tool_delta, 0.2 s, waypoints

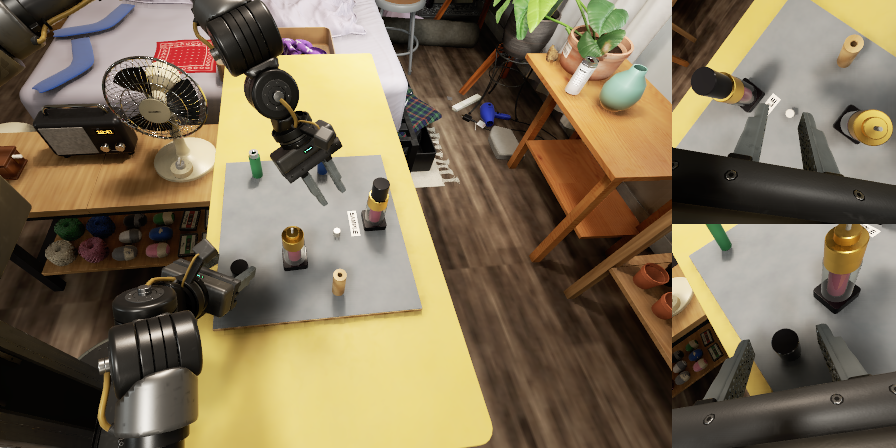R -165 581 314, 26 63 73, 94 1 -34, 64. L 12 509 437, 47 86 -21, -78 29 -55, 32. Base. Camera 666, 4 81 58, 100 -4 0

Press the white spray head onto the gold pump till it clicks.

R509496507496489502500 L482501536503517466500 B500500500
